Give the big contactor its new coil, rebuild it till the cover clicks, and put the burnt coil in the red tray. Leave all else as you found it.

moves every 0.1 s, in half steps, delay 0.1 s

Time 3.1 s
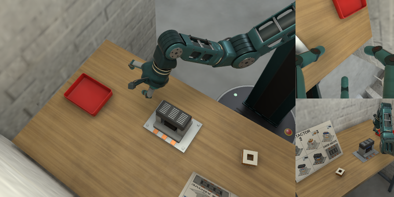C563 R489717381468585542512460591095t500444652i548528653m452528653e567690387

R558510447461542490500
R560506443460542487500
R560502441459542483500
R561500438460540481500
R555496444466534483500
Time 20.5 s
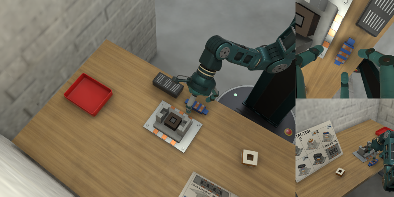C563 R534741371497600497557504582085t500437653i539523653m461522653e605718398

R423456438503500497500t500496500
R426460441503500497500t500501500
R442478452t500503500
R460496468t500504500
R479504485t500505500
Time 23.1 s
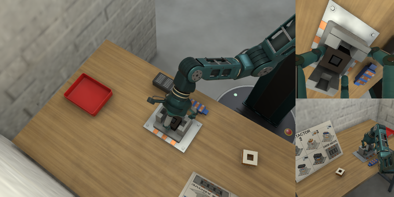C563 R515748356500600500557501582086t500447653i543525652m456526653e586708389

Ri496498500m504498500
Ri496498500m504497500
Ri496498500m505497500
Ri496498500m505497500
Ri496498500m505497500
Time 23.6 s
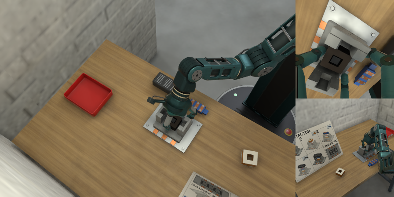C563 R515748356500600500557500582078t500446653i537522652m462522653e586708389

Ri496497500m505497500
Ri496497500m505497500
Ri496497500m505497500
Ri496497500m505497500
Ri496497500m505497500
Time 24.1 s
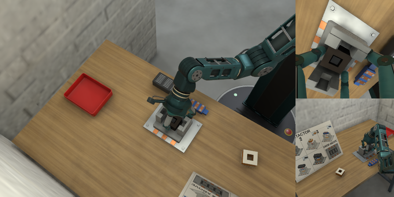C563 R515748356500600500557500582068t500446653i532518652m469518653e586708389

Ri496497500m505497500
Ri496497500m505497500
Ri496497500m505497500
Ri496497500m505497500
Ri496497500m505497500
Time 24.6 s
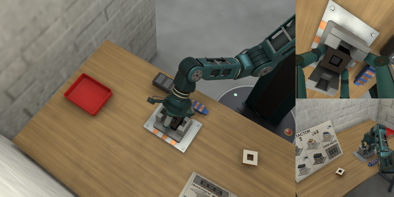C563 R515748356500600500557500582058t500446653i526515652m476514653e586708389

Ri496497500m505497500
Ri496497500m506497500
Ri496497500m501499499
Ri496497500
Ri495497500
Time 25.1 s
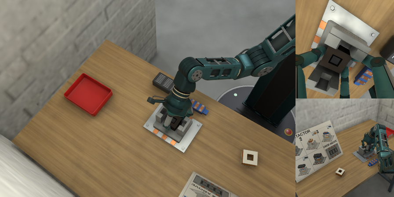C563 R515748356500600500557500582049t500445653i519511653m481511653e586708389

Ri495497500
Ri495497499
Ri494497499
Ri494497499
hold
Ri493496499
hold
Ri493496498
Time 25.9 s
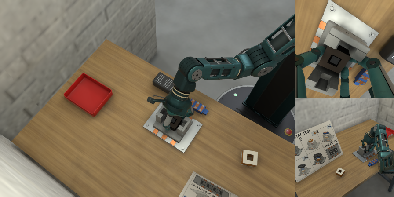C563 R515748357500600500557500582047t500445653i515508654m480511652e586708390

Ri492495498
hold
Rt500500499i491495498
Ri492496497
Rt500505500i490494494m505497498
Rt500510500i485491491m510494496
Rt500514499i482490488m513492493
Rm510494495
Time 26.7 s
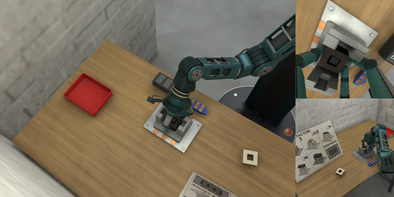C563 R515748357500600500558500582039t500445652i511506654m486508650e586708390

Rm506497497
Rt500512499i483490490m504498498
Rm506497497
R500496494
R500486494
R500470494
R500446494
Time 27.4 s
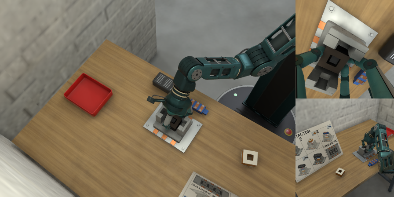C563 R515747357500600500558500582037t500445652i511506654m488507649e586708390

R497426495
R478420497
R458426501i486492491m502499499
R448448505
R454470507499500502500i488492492m499500501
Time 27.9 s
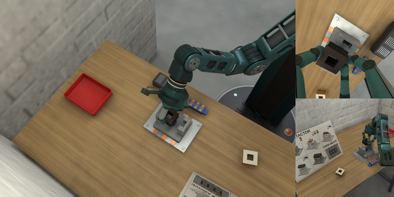C563 R510730356500600500557500582034t500443652i508504653m491505647e579702388

R472488504
Ri489492492m499499500
Ri486492491m503499498
hold
B501500499
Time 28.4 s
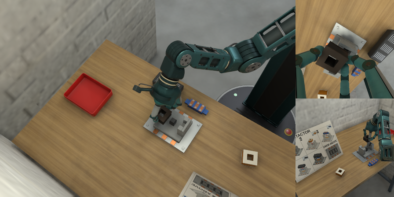C563 R505728357499600500557501582034t500443652i507504653m491505647e574698387

B507500494
Rm501500500 B518500483
B532499470
R494502498 B544498458
B554498449
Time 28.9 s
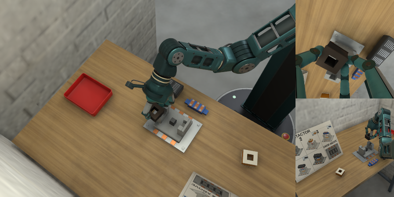C563 R496727360498600500562501578033t500443652i507504652m492505647e568698386

B561497443
B565496439
R499498504 B566496438
B564497442
B559497446
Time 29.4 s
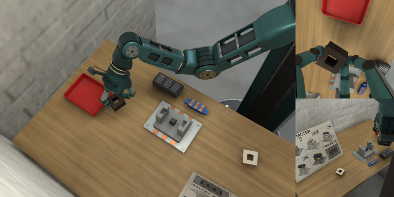C563 R462728371499600500577501564033t500443652i507504652m492505647e539698382

B551498452
B540498462
R506496500 B528499475
B514499487
R507494498
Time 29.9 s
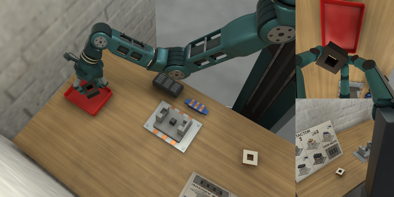C563 R441728382499600500585500552033t500443652i507504652m492505647e517698383

hold
hold
hold
hold
R498500499
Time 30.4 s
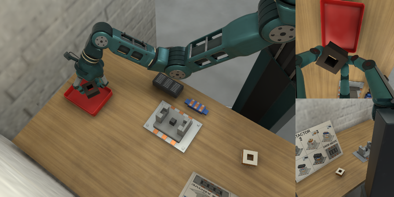C563 R441728382499600500585501552033t500443652i507504652m492505647e516698382

Ri487491491m500499500
Ri487491491m500499500
Ri487491491m500499500
Ri487491491
R496500501500502500500i487491491
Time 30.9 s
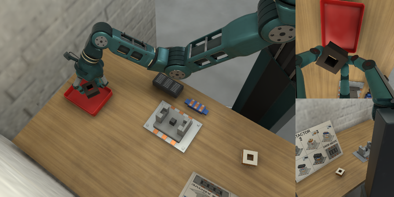C563 R441728382499600500585501552034t500443652i507504652m491505648e516698382

R488502505500508500500i487491491m501499499
R481508509500518500500i487491491
R469524513499526502500i487491491
R462542515499532502500i487491491m500499500
R459550517500534500500i487491491m500499500
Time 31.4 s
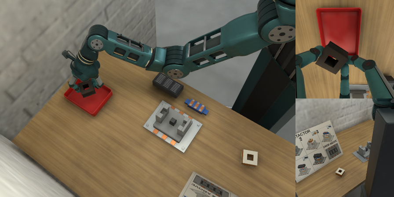C563 R436732384499600500592501539033t500443652i507504652m492505647e515696382

R462550515502532501500i487491491m500499500
R469544511501524503500i488491491m500499500
R479532506501516503500i488491491m500499500
R491514503499508502500i488491491m500499500
Rm502499499
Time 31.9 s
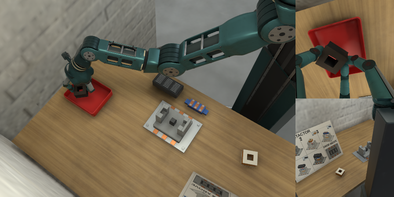C563 R428743387500600501598500519033t500442652i507504652m491505648e511692382

hold
R500498500501500503500
hold
hold
R498508508494494505500
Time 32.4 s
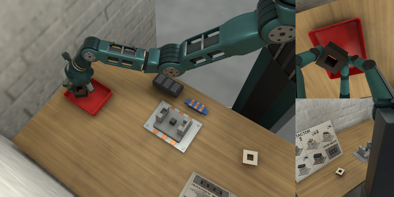C563 R428743388499600501598501518033t500442652i507504652m492505647e511693382

R495522515491488510500
R497540516493490508500
R499548510496494505500
R499544502
R500530500
